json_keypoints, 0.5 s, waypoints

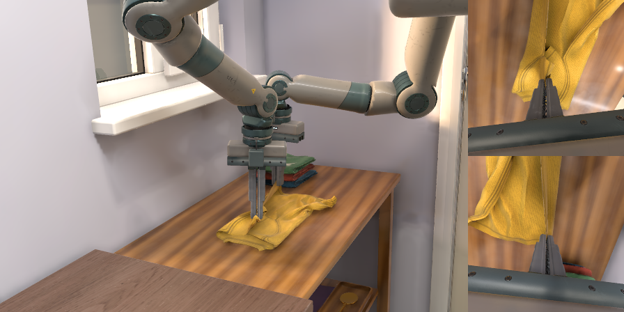R 485 -208 829, 5 0 -100, 100 0 5, 3. L 430 24 831, 4 2 -100, -91 -41 -4, 3. Base. Camera -99 1024 1285, 48 -83 -27, -87 -49 -5
{"right": {"points": [479.2, -208.2, 948.4, 473.5, -208.5, 828.0, 496.2, -208.5, 829.1]}, "left": {"points": [425.5, 21.6, 950.5, 419.7, 19.2, 830.1, 440.7, 28.6, 831.1]}, "base": [0.0, 0.0, 0.000]}

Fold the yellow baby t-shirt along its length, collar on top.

{"right": {"points": [440.9, -210.0, 931.7, 467.9, -210.2, 814.3, 487.0, -210.2, 820.4]}, "left": {"points": [388.5, 7.7, 934.5, 413.7, 18.1, 817.2, 431.2, 25.6, 823.3]}, "base": [0.1, -0.1, 0.000]}
